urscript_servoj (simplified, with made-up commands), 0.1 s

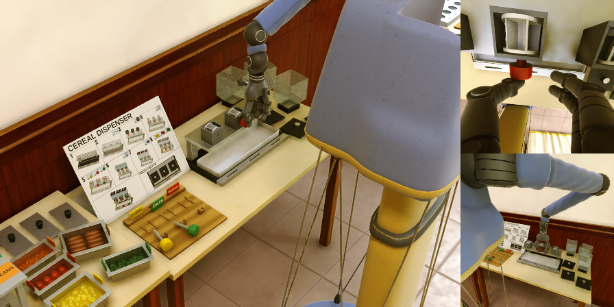R joints 85 41 -123 109 -56 -13 -116, 625 -236 178, -1 2 -100, 1 -100 -2, 48, tips 0 -36 176, 15 34 178, -15 34 178. Torso joints 947. Base. Camera -559 1402 1522, 50 -62 -60, -78 -63 1
servoj([1.4828, 0.7139, -2.1419, 1.8944, -0.9714, -0.2349, -2.0305])
rq_move(175)
set_thumb([0.000, -0.036, 0.176])
set_index([0.015, 0.034, 0.178])
set_middle([-0.015, 0.034, 0.178])
set_torso([0.947])
set_base([0.000, 0.000, 0.0000])

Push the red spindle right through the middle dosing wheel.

servoj([1.4826, 0.7121, -2.1408, 1.8872, -0.9713, -0.2317, -2.0337])
set_thumb([0.000, -0.035, 0.176])
set_index([0.015, 0.035, 0.178])
set_middle([-0.015, 0.035, 0.178])
set_base([0.000, 0.000, -0.0002])
